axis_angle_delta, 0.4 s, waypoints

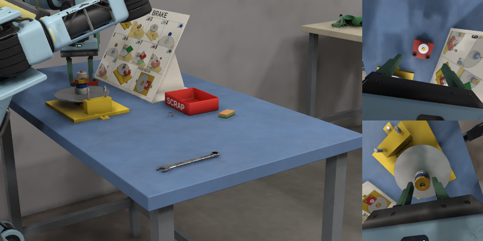R 368 52 92, -1 1 -100, -92 38 1, 48. L 469 273 133, 0 1 -100, 100 0 0, 103. Base. Camera -326 -1636 533, 50 81 -31, 84 -54 -2

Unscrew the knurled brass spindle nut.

right position: 0.0 0.0 0.0; rotation: 0.00 0.00 -1.00 54.3
left position: 0.0 0.0 0.0
base: 0.0 0.0 0.0
